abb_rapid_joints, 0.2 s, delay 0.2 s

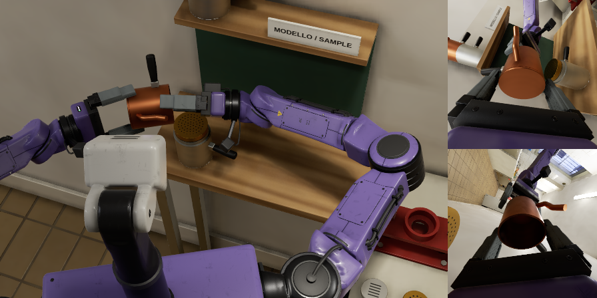R joints 97 50 67 95 45 -52 -55, 557 -48 222, 14 99 10, -59 0 80, 85. L joints 98 52 70 104 35 -31 -13, 553 25 219, 26 -96 -3, -15 -1 -99, 94. Torso joints 752. Base. Camera -336 -101 1277, 58 -4 -81, -13 -99 -5
T_ROB_R: MoveAbsJ [97.4,50.2,66.8,95.4,45.5,-51.8,-55.3], vmax, fine, tool0;
T_ROB_R: g_MoveTo 85.0;
T_ROB_L: MoveAbsJ [98.2,52.2,70.2,104.0,35.5,-31.2,-12.5], vmax, fine, tool0;
T_ROB_L: g_MoveTo 94.0;
Set_torso [752.2];
Set_base [0.0,0.0,0.0];

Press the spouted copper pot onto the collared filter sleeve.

T_ROB_R: MoveAbsJ [97.3,50.2,66.9,95.4,45.6,-51.9,-55.5], vmax, fine, tool0;
T_ROB_R: g_MoveTo 75.0;
T_ROB_L: MoveAbsJ [98.3,51.8,70.1,103.8,35.5,-30.8,-12.2], vmax, fine, tool0;
T_ROB_L: g_MoveTo 54.0;
Set_base [-0.1,0.0,0.0];
